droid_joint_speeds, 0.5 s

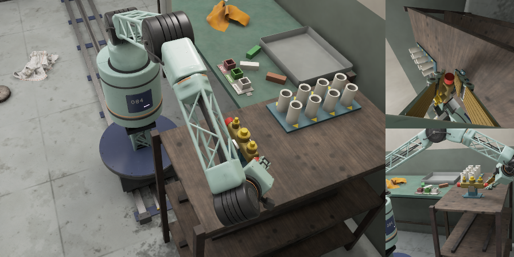R joints 0 58 60 37 102 160, 851 198 92, -56 58 -59, 0 -71 -71, 31. Torso joints 27. Base. Camera 1404 -266 1035, -62 26 -74, 39 92 0

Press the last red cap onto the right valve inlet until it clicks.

[0.00, 0.00, 0.00, 0.00, 0.00, 0.00, 0.69, 0.000, 0.000, 0.000, 0.000]
